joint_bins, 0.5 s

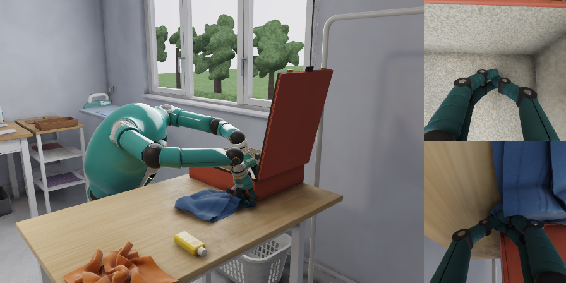R joints 95 66 -60 68 -80 70 52, 674 -277 22, 21 34 -92, -84 54 1, 0, tips 0 -3 144, 12 10 145, -12 6 147. L joints 111 21 -67 61 -119 65 -56, 678 -126 38, 45 -28 -85, -54 -84 -1, 0, tips 0 1 144, 12 -3 145, -12 -3 145. Torso joints 356. Base. Camera 909 -1606 624, -27 93 -25, 96 28 -1

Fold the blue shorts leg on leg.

128 128 128 128 128 128 128 0 128 128 128 128 128 128 128 128 128 126 126 127 124 127 124 127 0 128 137 133 128 121 132 128 121 132 128 128 128 128
